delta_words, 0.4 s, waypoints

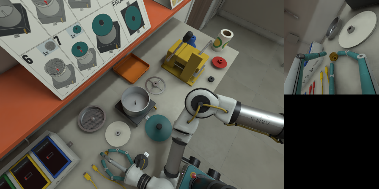R -137 701 28, -81 36 46, 31 93 -18, 45, tips 0 -27 199, 26 15 199, -25 15 200. Camera 725, 4 89 45, 100 -5 0

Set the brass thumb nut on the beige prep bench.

R up 6 tipnear 2 tipright 3 open 6t500498500i505504500m499500500
